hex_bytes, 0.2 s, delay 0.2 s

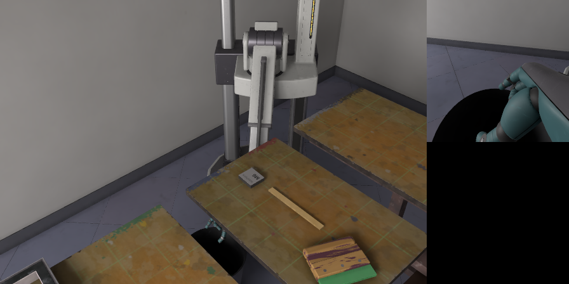R -78 1455 1196, -50 78 -37, -59 0 81, 51, tips 15 0 122, 15 95 121, 6 36 86, -9 32 79, -18 33 71. Camera 1864, -3 62 78, 100 5 0

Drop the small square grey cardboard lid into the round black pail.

8458097B08008008006EA7FF7F07FF80183F7F4800800800800800800800800800
